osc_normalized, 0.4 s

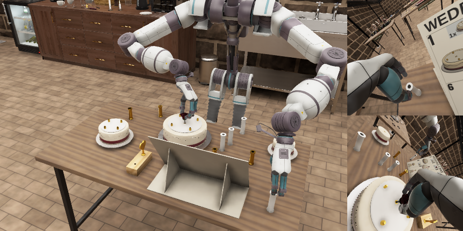R 513 -76 919, 23 -13 -96, 49 87 1, 36, tips 21 29 153, 30 85 155, 6 87 155. L 847 456 900, -1 0 -100, -96 -28 0, 49, tips 22 -23 153, 30 -93 155, 6 -93 154. Base. Camera 1826 502 1750, -77 -38 -51, -44 90 -1

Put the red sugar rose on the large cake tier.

[-0.011, 0.002, -0.047, 0.000, 0.000, 0.000, 0.65, 0.000, 0.000, 0.000, 0.000, 0.000, 0.000, 0.000, 0.000, 0.000, 0.000, 0.000, 0.000, 0.000, 0.000, 0.000, 0.17, 0.000, 0.000, 0.000, 0.000, 0.000, 0.000, 0.000, 0.000, 0.000, 0.000, 0.000, 0.000]
